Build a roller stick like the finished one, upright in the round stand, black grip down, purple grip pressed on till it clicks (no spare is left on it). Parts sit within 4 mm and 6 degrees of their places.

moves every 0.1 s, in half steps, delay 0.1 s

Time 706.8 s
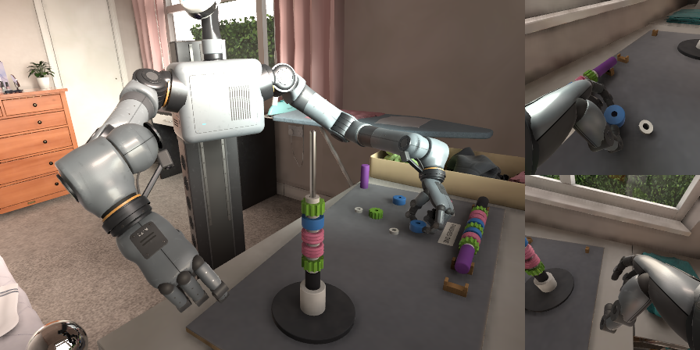C520 R476577349528591531560509420029t517514608i527578609m506544574r487540567e411548434 L598611445454588492465491593019t516479608i526430609m506456569r487460561e573567552

Lm500500497r500499497
hold
Lm500500497
L499498498
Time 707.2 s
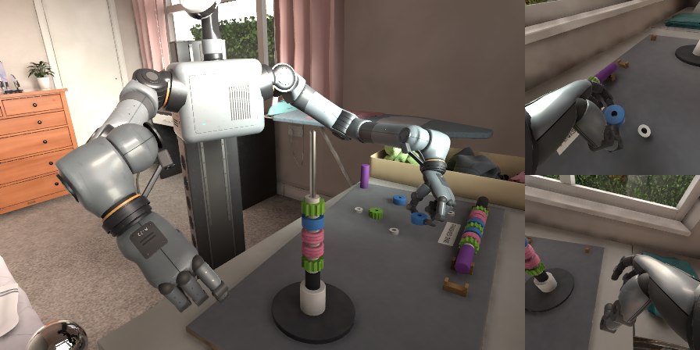C520 R476577349528591531560509420029t517514608i527578609m506544574r487540567e411548434 L598608445454588492465490593019t517478608i526430609m506456565r487459557e573566552

L489488491m500499498r500499499
L479476481
L464458467
L450442455
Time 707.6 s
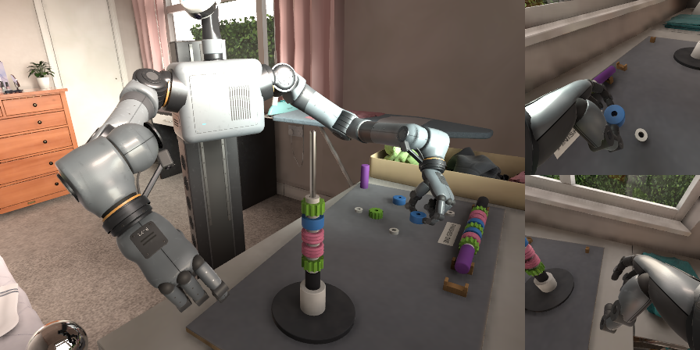C520 R476577349528591531560509420029t517514608i527578609m506544574r487540567e411548434 L595605442454588492465490593019t517478608i526430609m506455563r487458556e573566550

L441432446
L439430446500502500500
L439430446
L439430446498502501500
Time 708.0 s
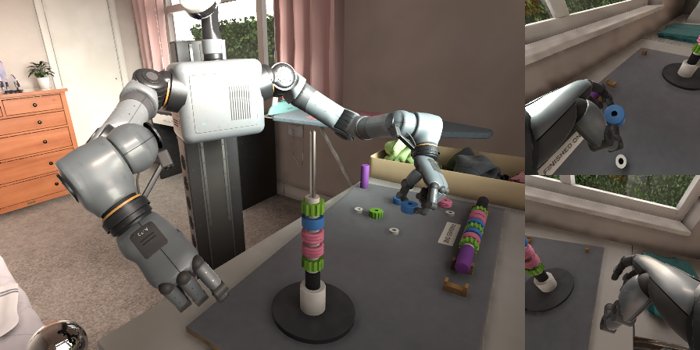C520 R475577349528591531560509420029t517514608i527578609m506544574r487540567e411548434 L582590430454588492466490594019t517478608i526430609m506455563r486458556e574564541

L440430444
L440430444
L440430444500502500500
L439430446
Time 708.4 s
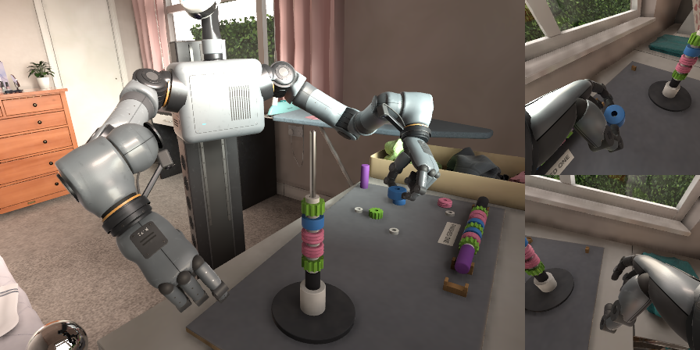C520 R476577349528591531560509420029t517514608i527578609m506544574r487540567e411548434 L569574418453588492467491594019t517478608i526430609m506455563r486458556e573559528

L440430444
L439430446
L439430446499502498500
L440430444
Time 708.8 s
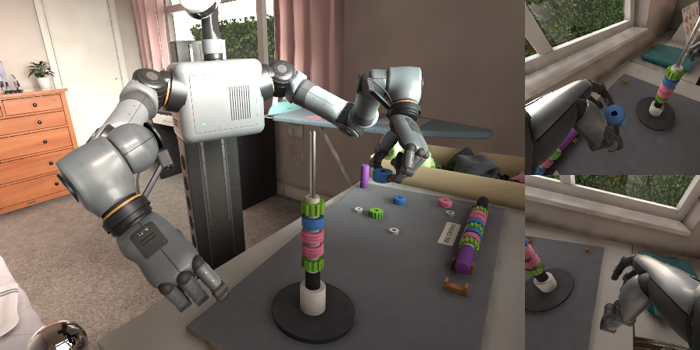C520 R475577349528591531560509420029t517514608i527578609m506544574r487540567e411548434 L555559406453588493468490594019t517478608i526430609m506455563r486458556e570552513

L441430446
L440430447498502501500
L439428446
L439430446
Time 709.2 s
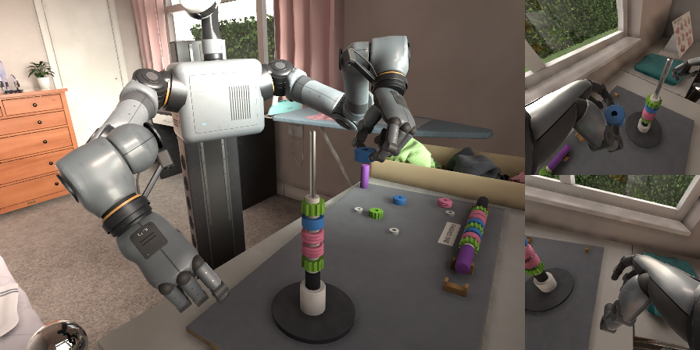C520 R475577349528591531560509420029t517514608i527578609m506544574r487540567e411548434 L542544394453588493469491595019t517478608i526430609m506455563r486458556e563541499

L441432449
L445436451500502500500
L459450463
L474468477
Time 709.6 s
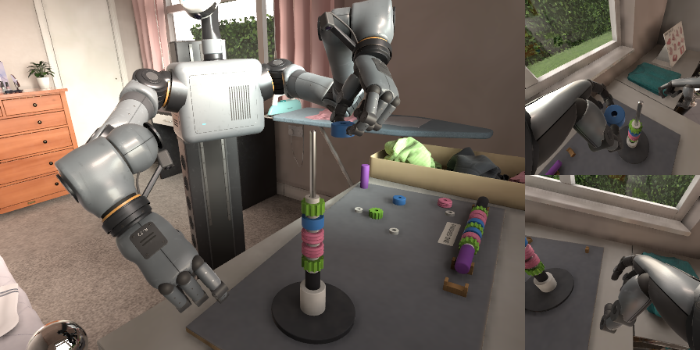C520 R475577349528591531560509420029t517514608i527578609m506544574r487540567e411548434 L529529383453588495471490595019t517478608i526430609m506455563r486458556e553528488

L489486491
L499496498
hold
hold
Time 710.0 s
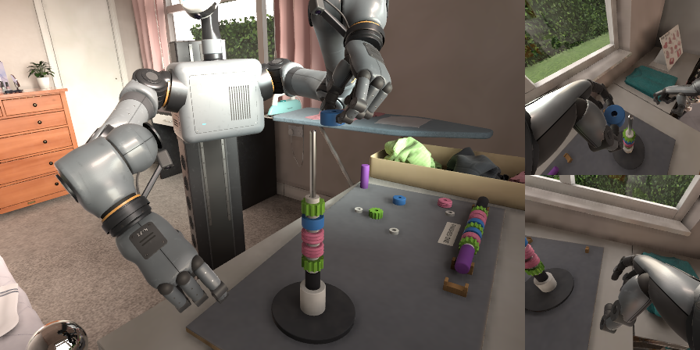C520 R475577349528591531560509420029t517514608i527578609m506544574r487540567e411548434 L527526381453588494470491595019t517478608i526430609m506455563r486458556e551526486

hold
L484498499
L470498497500500503500
L466498495
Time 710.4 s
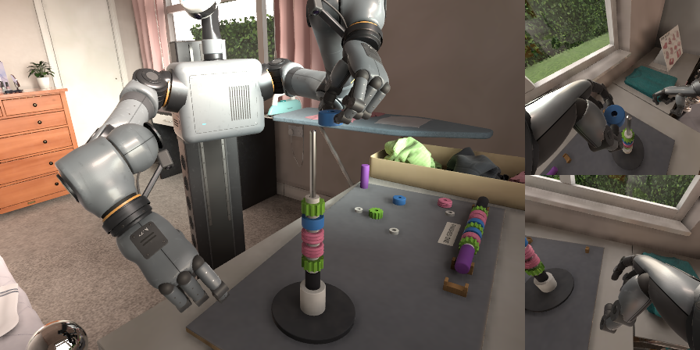C520 R476577349528591531560509420029t517514608i527578609m506544574r487540567e411548434 L524526380452588494470490595019t517478608i526430609m506455563r486458556e550527486

L469500495
L478504496501500502500e496496498
L489506498
L498508501
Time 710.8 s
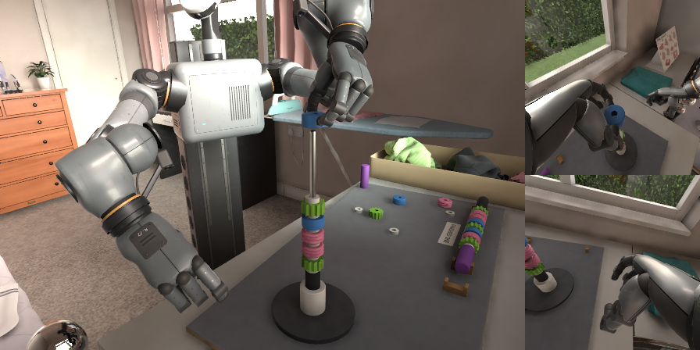C520 R475577349528591531560509420029t517514608i527578609m506544574r487540567e411548434 L519527379452587495471490595019t517478608i526430609m506455563r486458556e549526485

L501510502
L500516500
L500522500
L500534500
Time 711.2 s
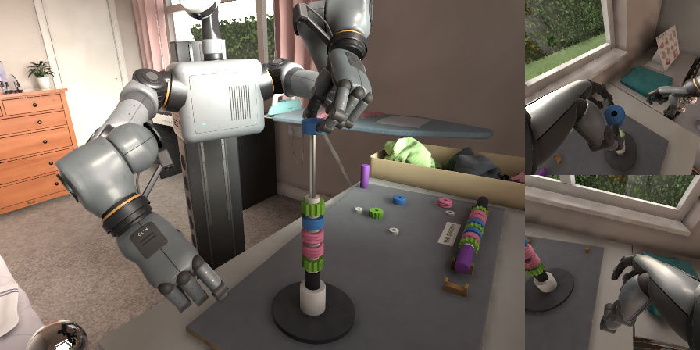C520 R475577349528591531560509420029t517514608i527578609m506544574r487540567e411548434 L519531379452587495471490595019t517478608i526430609m506455563r486458556e549529486

L500546500
L500560500
L501570502
L498576501
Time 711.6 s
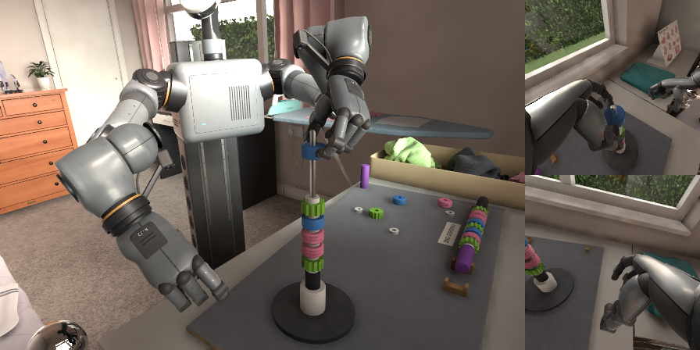C520 R475577349528591531560509420029t517514608i527578609m506544574r487540567e411548434 L519543379451587495471490595019t517478608i526430609m506455563r486458556e550536488

L498572501
L500552500
L500530500t501495499i500506498
L498514501500498500500t500498500i500502500
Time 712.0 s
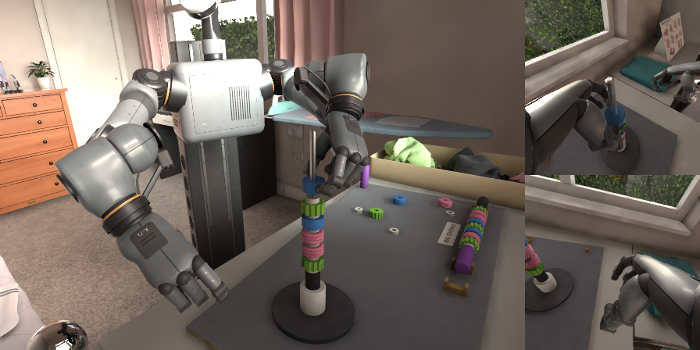C520 R475577349528591531560509420029t517514608i527578609m506544574r487540567e411548434 L519555379451587494471490595019t517478608i526430609m506455563r486458556e550543490

Lt500501500i500499500
L501498502500498500500t500502500i500499500
L504498502500496500500t500502500i500498500
L517498503t500503500i500498500
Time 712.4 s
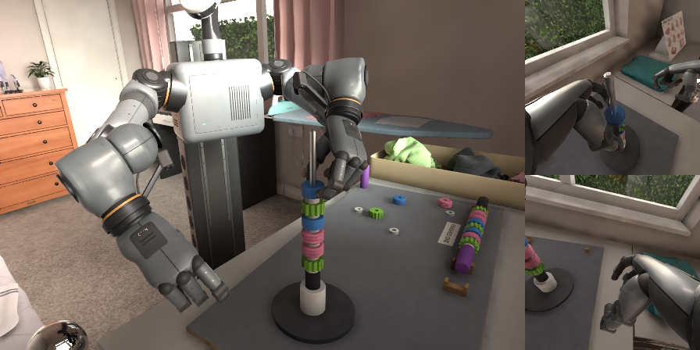C520 R475577349528591531560509420029t517514608i527578609m506544574r487540567e411548434 L519556379451587493468490594022t517480608i526428610m506455563r486458556e551544490

L533498508t501498500i500502499m500501512r500502510
L558506522t501495499i500505498m500501511r500502509
L577516538499500498500t501492498i499508497m500501506r500501505
L573532556t500497500i500502500m500500504r500500504e553532556
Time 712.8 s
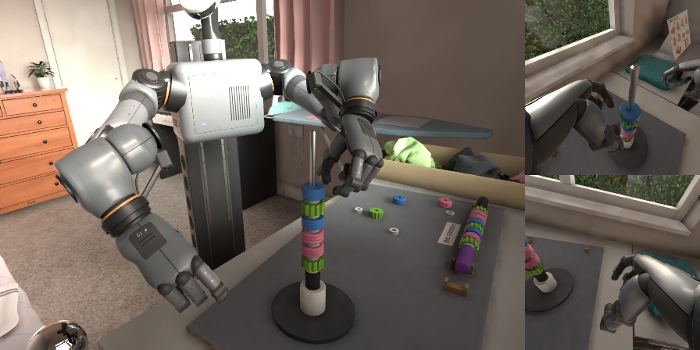C520 R475577349528591531560509420029t517514608i527578609m506544574r487540567e411548434 L531557384452587493468490594016t518477607i526432608m506456573r487460564e556546495

L563544570500502497500i500501500m500500501r500500502
L555550576t499503501i500497502m500500503
L552552576t500501500r500500501
L552552576502502499500
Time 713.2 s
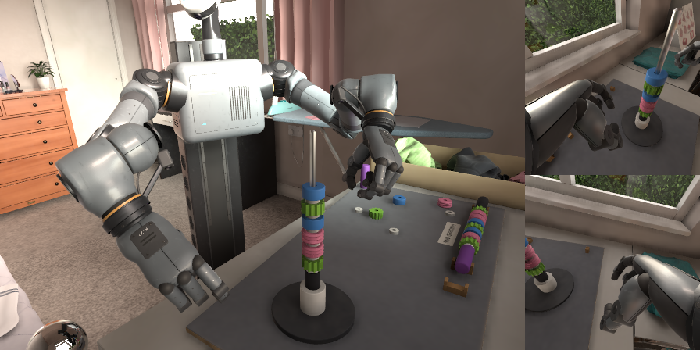C520 R475577349528591531560509420029t517514608i527578609m506544574r487540567e411548434 L545569402453588493468491594016t517477608i526431609m506456575r487460567e567556512

L554552575
L554552575502502499500
L554552575502500496500
L553552577
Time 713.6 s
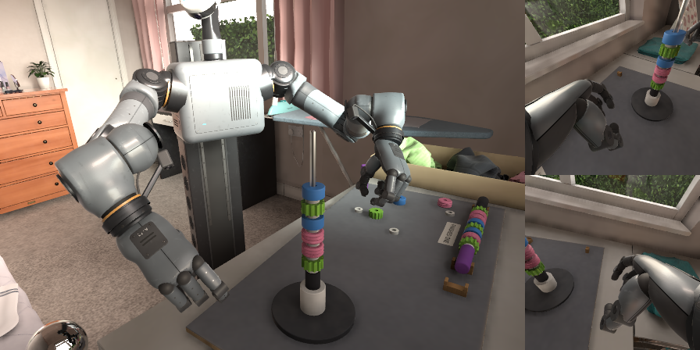C520 R476577349528591531560509420029t517514608i527578609m506544574r487540567e411548434 L556580416455589493469491595016t517476607i526431609m506456575r487460567e572562530

L552550576502502499500
L554552575
L554552575500502497500
L552552576
